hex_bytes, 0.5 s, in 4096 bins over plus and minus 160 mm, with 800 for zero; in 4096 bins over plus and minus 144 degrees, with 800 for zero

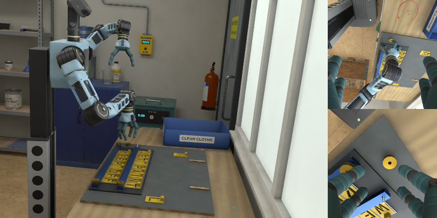R -154 578 1727, 7 100 -6, 66 0 75, 46, tips 19 -31 131, 19 31 131, -19 31 131, -19 -30 131. L -228 208 1929, 3 94 -34, 100 1 10, 112, tips 19 66 131, 19 -66 131, -19 -66 131, -19 66 131. Base. Camera 652, 2 23 97, 100 -7 0

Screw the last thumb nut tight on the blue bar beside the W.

7C58E88FA7DD80366095E800800800800800800800800800800800800800800800800800800000800800800800800800800800800800800800800800800
